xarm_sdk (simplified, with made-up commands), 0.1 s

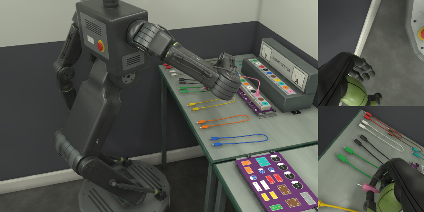R 394 -195 847, -15 5 -99, 50 87 -3, 2, tips 17 34 106, 18 56 108, 7 45 62, -10 42 56, -22 42 51. L -161 304 439, -69 -32 -65, -40 -58 71, 36, tips 15 -21 124, 21 -72 126, 4 -73 125, -12 -73 122, -27 -75 109. Base. Camera -648 -1121 1668, 52 65 -55, 77 -63 -1
right.set_servo_cartesian([393.8, -195.5, 846.7, -178.5, -8.9, 149.8])
right.set_gripper_position(14)
right.move_thumb(17.0, 34.3, 106.4)
right.move_index(18.5, 56.4, 107.8)
right.move_middle(6.5, 45.3, 62.5)
right.move_ring(-10.3, 42.3, 56.0)
right.move_little(-21.8, 41.6, 50.8)
left.set_servo_cartesian([-161.4, 303.6, 438.8, 132.8, 15.9, -50.8])
left.set_gripper_position(319)
left.move_thumb(15.3, -21.3, 124.5)
left.move_index(21.0, -72.3, 125.6)
left.move_middle(4.1, -72.5, 125.2)
left.move_ring(-12.4, -73.0, 121.7)
left.move_little(-27.2, -75.4, 109.2)
base.move(0.0, 0.0, 0.0)

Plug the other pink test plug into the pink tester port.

right.set_servo_cartesian([409.2, -232.5, 872.0, -176.7, -0.9, 147.1])
right.set_gripper_position(0)
right.move_thumb(17.7, 39.9, 103.8)
right.move_index(19.5, 51.5, 105.9)
right.move_middle(6.5, 44.5, 62.9)
right.move_ring(-10.7, 42.6, 55.6)
right.move_little(-21.5, 41.6, 50.8)
left.set_servo_cartesian([-161.2, 303.6, 438.7, 132.8, 15.9, -50.8])
left.set_gripper_position(324)
left.move_thumb(15.4, -21.1, 124.5)
left.move_index(21.0, -72.4, 125.7)
left.move_middle(4.1, -73.2, 125.2)
left.move_ring(-12.5, -72.9, 121.7)
left.move_little(-27.2, -76.0, 109.5)
